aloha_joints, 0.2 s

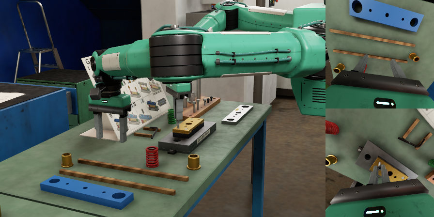R joints 98 9 -107 95 -83 74 -141, 527 58 102, 1 0 -100, 71 -71 1, 10. L joints 99 59 -107 99 -87 80 -51, 595 371 121, 1 0 -100, 100 0 1, 68. Torso joints 651. Base. Camera -46 1349 513, 42 -87 -26, -90 -43 -3
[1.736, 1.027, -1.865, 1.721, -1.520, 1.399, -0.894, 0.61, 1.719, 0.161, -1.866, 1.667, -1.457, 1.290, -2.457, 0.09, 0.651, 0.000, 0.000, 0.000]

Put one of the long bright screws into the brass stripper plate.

[1.736, 1.026, -1.865, 1.721, -1.520, 1.399, -0.895, 0.61, 1.707, 0.158, -1.874, 1.663, -1.468, 1.281, -2.455, 0.00, 0.651, 0.000, 0.000, 0.000]
